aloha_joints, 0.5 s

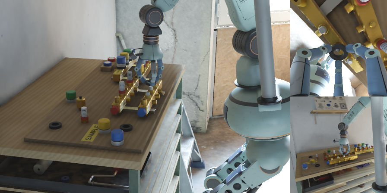R joints -30 9 118 -6 45 100, 336 199 106, 0 1 -100, 40 -92 -1, 37, tips 0 -26 146, 23 13 146, -23 13 146. Torso joints 243. Base. Camera 3 1830 700, 20 -91 -37, -98 -21 0
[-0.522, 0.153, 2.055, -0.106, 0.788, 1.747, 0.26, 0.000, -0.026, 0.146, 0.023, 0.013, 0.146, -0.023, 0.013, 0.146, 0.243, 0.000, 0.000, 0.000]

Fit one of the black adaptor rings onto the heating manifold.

[-0.522, 0.164, 2.065, -0.108, 0.766, 1.751, 0.16, 0.000, -0.017, 0.143, 0.011, 0.006, 0.141, -0.012, 0.006, 0.141, 0.243, 0.000, 0.000, 0.000]
